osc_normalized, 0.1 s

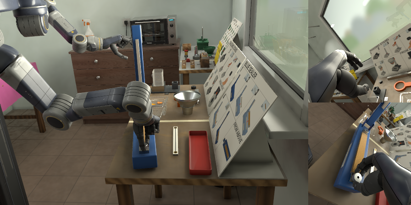R 493 -191 84, 0 0 -100, 17 99 0, 19, tips 15 30 124, 24 64 125, 6 64 125, -10 42 56, -22 42 51. L 453 378 273, 68 18 -71, -68 -18 -71, 48, tips 15 -15 124, 24 -78 125, 6 -79 125, -10 -40 66, -21 -39 59. Base. Camera 511 -1008 554, 3 93 -37, 100 -6 -7

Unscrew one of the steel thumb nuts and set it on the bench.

[-0.002, 0.003, 0.002, -0.001, 0.000, -0.333, 0.57, 0.002, -0.010, 0.000, -0.002, 0.009, 0.000, 0.003, 0.012, 0.000, 0.000, 0.000, 0.000, 0.000, 0.000, 0.000, -0.002, 0.001, 0.001, 0.000, 0.000, 0.000, 0.00, 0.000, 0.000, 0.000, 0.000, 0.000, 0.000, 0.000, 0.000, 0.000, 0.000, 0.000, 0.000, 0.000, 0.000, 0.000, 0.000, 0.000, 0.000]
